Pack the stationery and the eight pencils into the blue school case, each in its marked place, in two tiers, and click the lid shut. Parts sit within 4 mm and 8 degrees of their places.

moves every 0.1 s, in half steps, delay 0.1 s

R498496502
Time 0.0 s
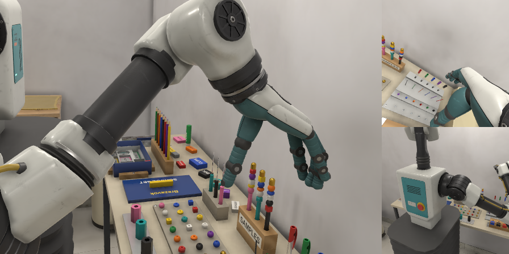C517 R527554363500600500597500524096t515488623i521606624m504606625r487607622l472604602e448553322

Rm500498500
Ri498500500m500481499r500489501l500498501
Ri496500500m500456485r500458494l502476507
Ri495500500m502445462r502437467l506446496
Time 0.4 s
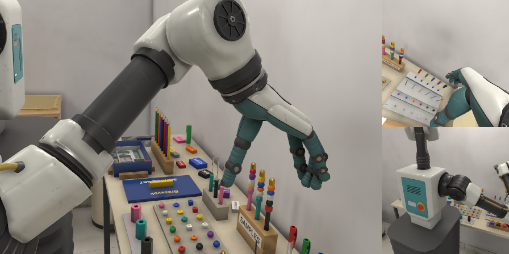C517 R527554363500600500597500524096t515488623i520606624m504594625r487600622l472602603e448553321

Rm502459456r503449447l507439468
Ri498500500m502482469r502476456l505461455
Rr501496479l501489465
Rm500499493l500501483
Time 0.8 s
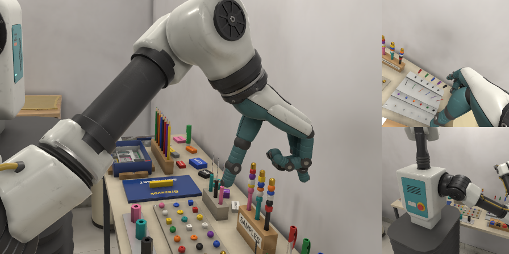C517 R527554363500600500597500524072t515488623i516604624m506544580r490539572l479538570e448553321

Rt500501500i500499500r500501495
R502498514t500511501i500489501r500501496l501500497
R503498528t500514501i500488501
R505500540t500515501i500485501
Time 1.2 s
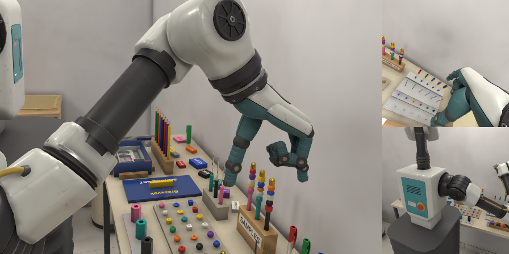C517 R527554364500600500597500524062t515494624i516598625m506544575r490540567l479539560e449554323

R505500542t500513500i500486500
R504500532t500513500i500487500
Rt500513500i500488500
Rt500512500i500488500
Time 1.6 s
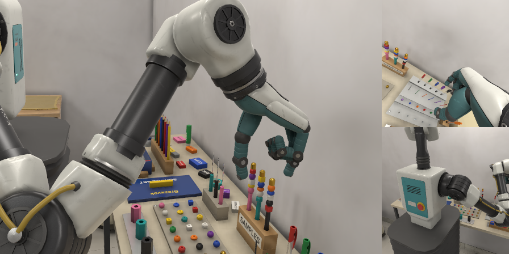C517 R528555371500600500597500524036t515511624i516581625m506543575r490540566l479539560e456565339

Rt500510500i500488500
Rt500509500i500489500
Rt500509500i499496500
Rt500503500i499496500
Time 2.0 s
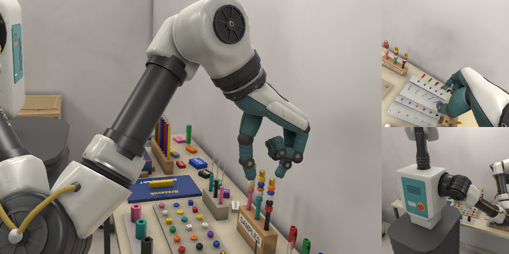C517 R528555370500600500597500524017t515524624i516567626m506543575r490540566l479539560e457565340

R497494507t500504500
R497492507t500502499i500495499m500500499r500500499l500500499
Rt500509498i501490498m500500497r500500497l500500498
Rt500501500i500501500m501500500r500500499l500500499
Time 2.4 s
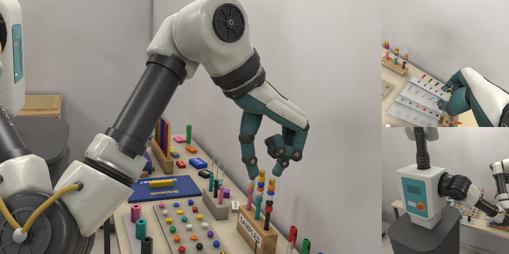C517 R528554371500600500597500524008t515530624i515562625m506543573r490540565l479539559e457565341

Ri500503501m500500501r500500501l500500501
hold
hold
R496490503
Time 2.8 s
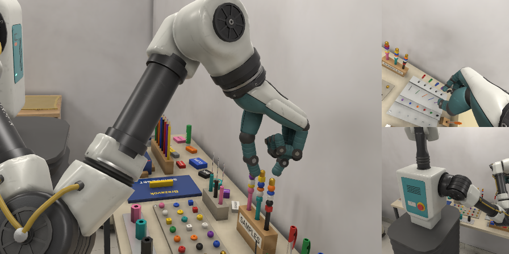C517 R528554371500600500597500524010t515529624i516564626m506543574r490540566l479539560e457565341

R496476503e497480496
R498460502e496464501
R499444504e497450505
R497440505e499448504
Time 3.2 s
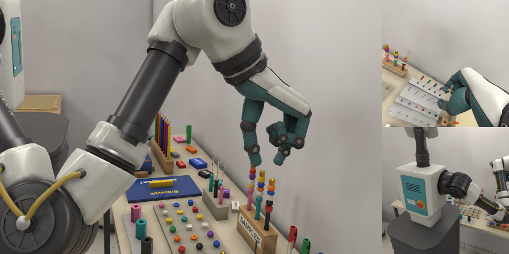C517 R528547371500600500597500524010t515529624i516564626m506543574r490540566l479539560e458559342

R496442503e498448502
R498450502e496452501
R500456502e494456499
R500456502e494456499
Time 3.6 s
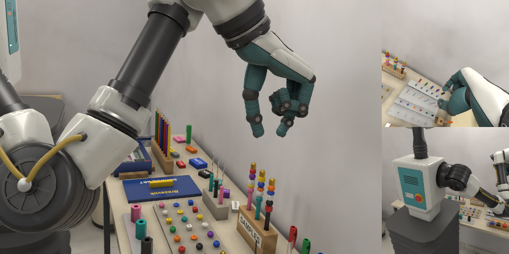C517 R527538371500600500597500524010t515529624i516564626m506543574r490540566l479539560e458552344

R498462502e489458496
R499476504e487468494
hold
hold
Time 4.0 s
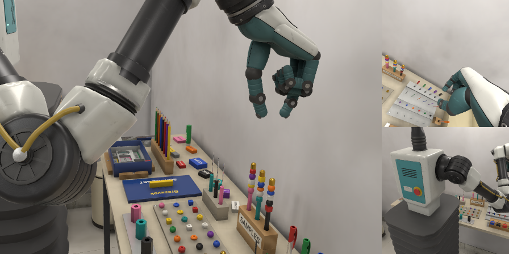C517 R528532371500600500597500524010t515529624i516564626m506543574r490540566l479539560e457544344

hold
hold
hold
R496494503
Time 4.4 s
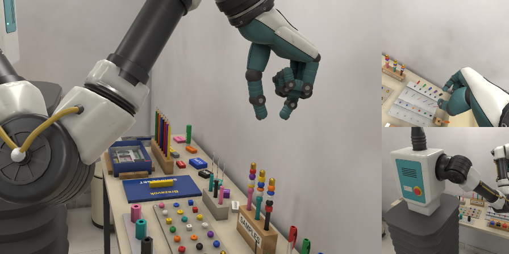C517 R528532371500600500597500524010t515529624i516564626m506543574r490540566l479539560e457544344

B500506506
B501517515
B501531527
B501543537
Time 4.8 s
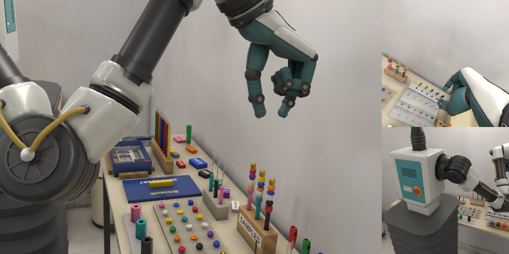C517 R528532380500600501596500528010t515529624i516564626m506543574r490540566l479539560e459544354

B500553546
B500560552
B500565557
B500568561
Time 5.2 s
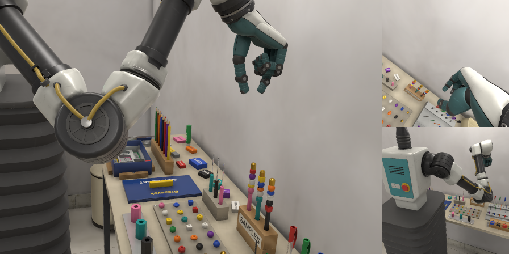C517 R527532426500600500591500541010t515529624i516564626m506543574r490540566l479539560e462544387

B499567560
B499565557
B500559552
B500551545
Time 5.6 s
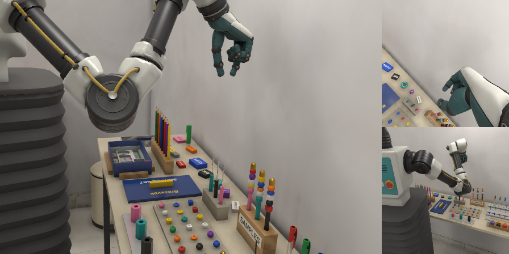C517 R517532474500600500583500556010t515529624i516564626m506543574r490540566l479539560e460544423

B500541537
B500530526
R501498494 B501517515
B502507507
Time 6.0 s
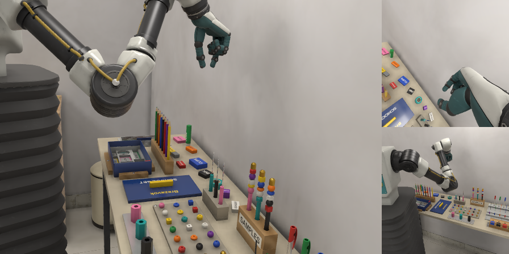C517 R510532496500600500578500562010t515529624i516564626m506543574r490540566l479539560e457543439

B505509509
B510519519
B515531530
B520542540
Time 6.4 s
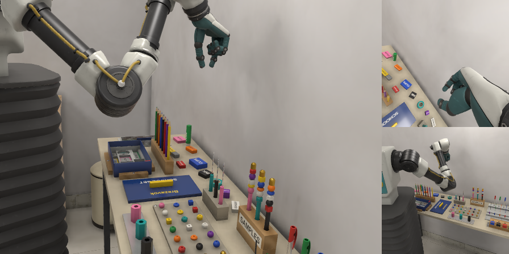C517 R510532504500600501576500565010t515529624i516564626m506543574r490540566l479539560e457544447

B524551547
B527558554
B528561558
B529562559
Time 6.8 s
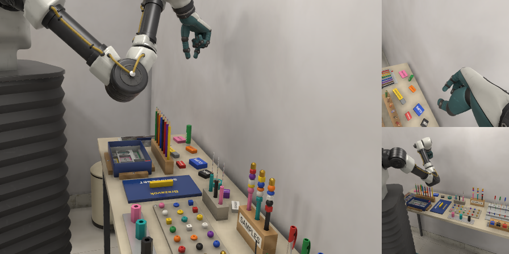C517 R496532557500600500564500577010t515529624i516564626m506543574r490540566l479539560e455544494

B528560558
B526557555
B524552550
B521544542
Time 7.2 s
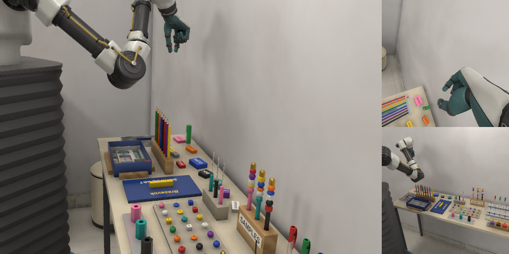C517 R477532602500600500551500586010t515529624i516564626m506543574r490540566l479539560e447544531

B516534533
B511523523
B506512511
hold
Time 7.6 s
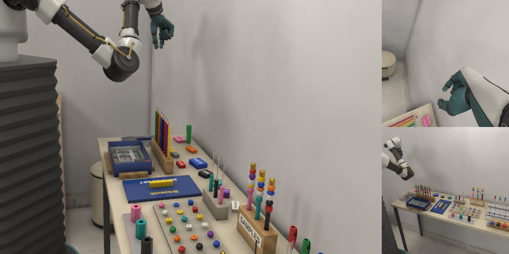C517 R465532621500600500545500589010t515529624i516564626m506543574r490540566l479539560e441543548

hold
hold
hold
hold
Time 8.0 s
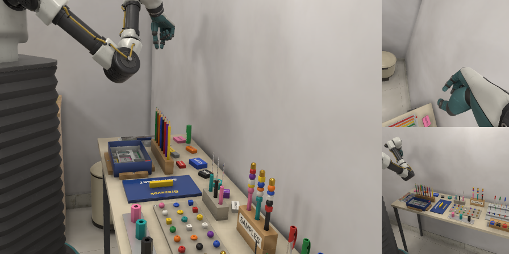C517 R467532619500600500545500589010t515529624i516564626m506543574r490540566l479539560e441543548

hold
hold
hold
hold
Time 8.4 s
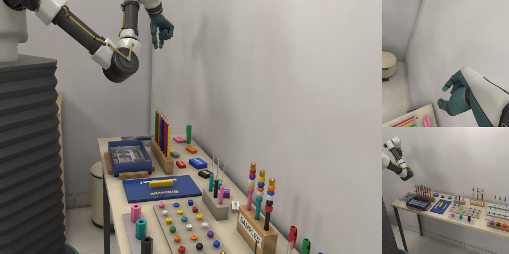C517 R466532621500600500545500589010t515529624i516564626m506543574r490540566l479539560e440544549

hold
R494510489497500492500
R489528473491500483500
R484552454485500470500
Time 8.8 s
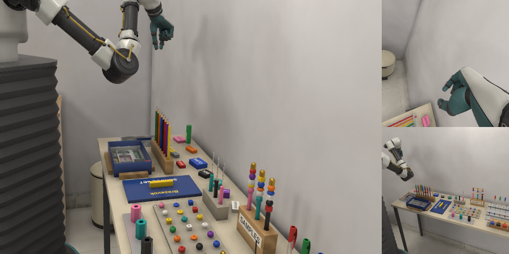C517 R466535618505600497545500589010t515529624i516564626m506543574r490540566l479539560e439546547

R481570440481500461500
R477584429477500453500
R476594421473500450500
R477596417473502448500
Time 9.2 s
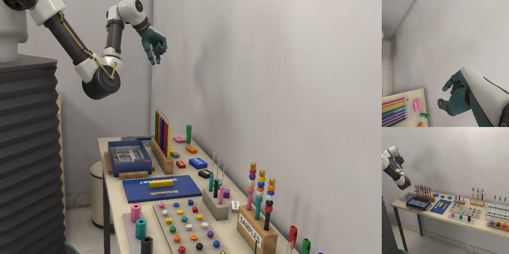C517 R464549606530594486545499589010t515529624i516564626m506543574r490540566l479539560e426558541

R479598416473502448500
R481600414470502446500
R481600416471500448500
R482592422473500450500
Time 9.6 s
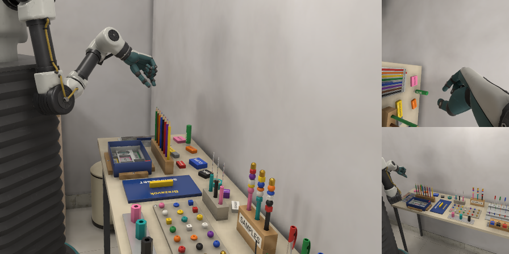C517 R462568588561573469546500589010t515529624i516564626m506543574r490540566l479539560e392571526

R484582432476500456500
R487564449482500467500
R492544469488498478500
R498522486
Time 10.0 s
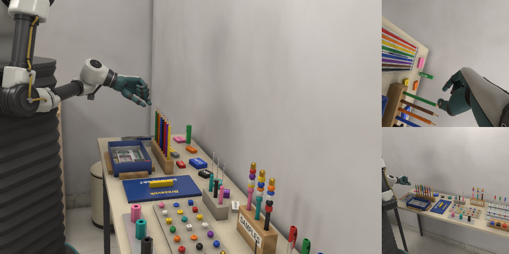C517 R459583574577549460546500589010t515529624i516564626m506543574r490540566l479539560e373567506

R499506496497500496500
hold
hold
hold
hold
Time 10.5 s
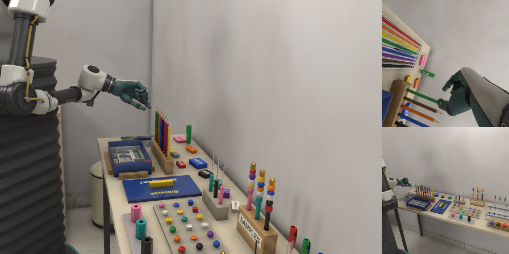C517 R459585573579546459546500589010t515529624i516564626m506543574r490540566l479539560e372565503

R501498504
hold
R501498504
R501498504
hold
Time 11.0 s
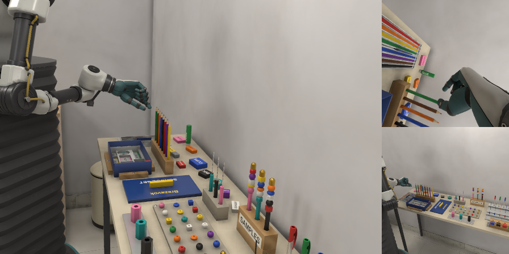C517 R460585573579546459546500589010t515529624i516564626m506543574r490540566l479539560e373566503

hold
R511506492
R523514482
R532520474500502498500
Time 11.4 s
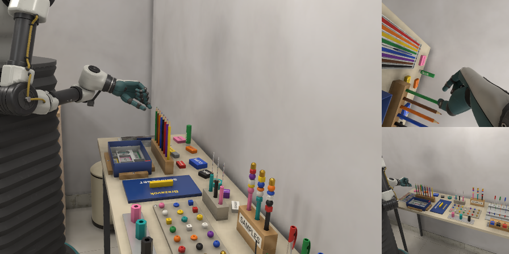C517 R461586572579546459546500589010t515529624i516564626m506543574r490540566l479539560e377564500

R534520474
R533520478
R528514485
R515508491
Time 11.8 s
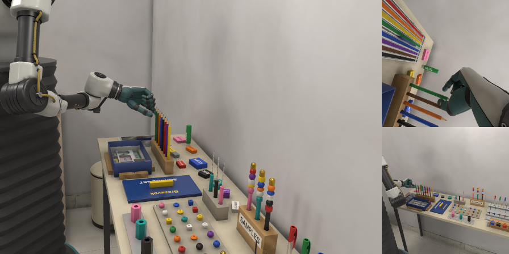C517 R468590567579545458547500588010t515529624i516564626m506543574r490540566l479539560e387561494

hold
R498498502500500500500
hold
hold
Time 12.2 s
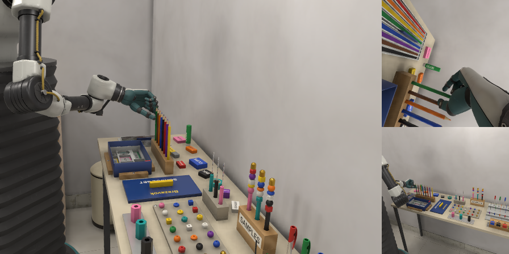C517 R469591566579545459547500588010t515529624i516564626m506543574r490540566l479539560e388560493

Rt500505500i500494500
hold
Rt500505500i501494500
Rt500504500i501494500
Rt500504500i501494500
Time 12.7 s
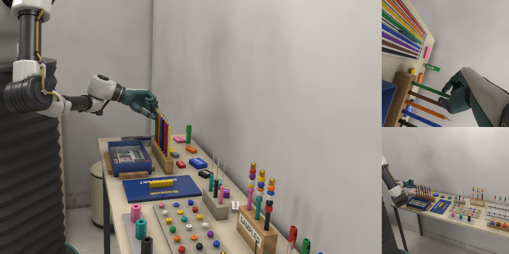C517 R469591566579545459547500588002t515534624i516558626m506543574r490540566l479539560e388560493

Rt499504500i500494500
Rt500502499
Rt501506498i501493497m500500499r500500498l500500499
Rt501511496i502489495m500500497r500500497l501500497
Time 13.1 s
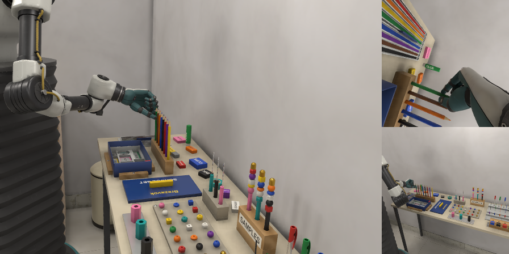C517 R469591566579545459547500588000t515535625i516555626m506543574r490540566l479539560e388560493

Rt501513496i502489495
R500488502t501513496i502489496m500500497r500500497l501501497
R498472502m500500497r500500497l501500497
R497452507501498504500m500500497r500500497
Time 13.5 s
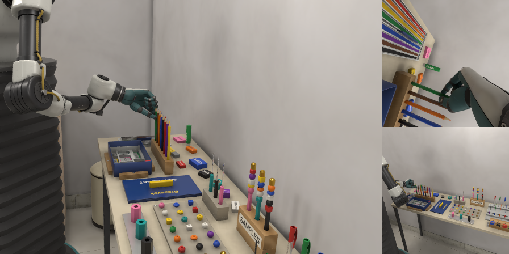C517 R470590566579545458547500588000t515536624i516554625m506543571r490540563l479539557e388560493

R494438513499496508500m500500497r500500497l500500498
R490438526498492523500
R482452548496488543500m500500497r500501497l500500498
R475472567498482559500
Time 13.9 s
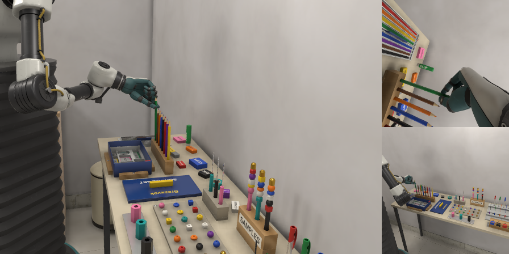C517 R468579569575553461543505590000t515536624i517554626m506544568r490540559l479540554e395560495

R474494580506478566500m500500497l500501498
R475514578510476567500
R482530568513478565500m500501498r499501499
R490544559513480565500
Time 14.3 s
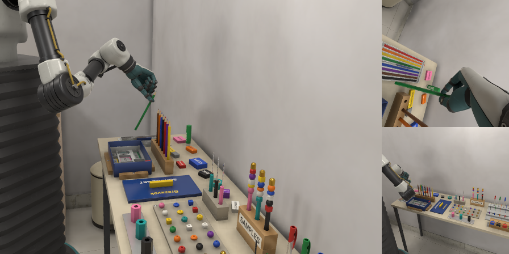C517 R463580584550583474523517596000t514536624i517554626m506544564r490541557l479541552e416555500

R500558549514480567500t503512496m500501498l500501499
R513568538514480567500r500501499
R523576526513480565500
R530576521513480561500
